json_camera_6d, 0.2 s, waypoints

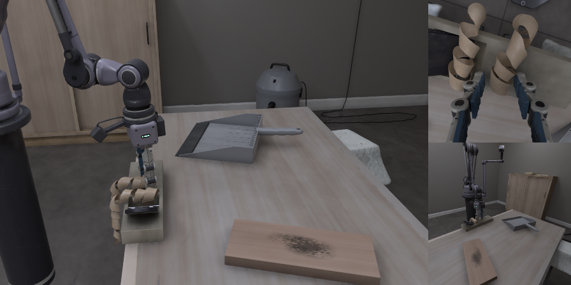R -145 79 856, 4 90 44, -38 -40 84, 40. Camera 1218, 0 -90 -43
{"arm": {"position": [-0.145, 0.079, 0.856], "rotation": [-0.924, 0.202, -0.324, -0.380, -0.396, 0.836], "gripper": 0.040}}

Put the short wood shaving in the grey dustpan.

{"arm": {"position": [-0.145, 0.079, 0.856], "rotation": [-0.923, 0.203, -0.327, -0.382, -0.396, 0.835], "gripper": 0.029}}
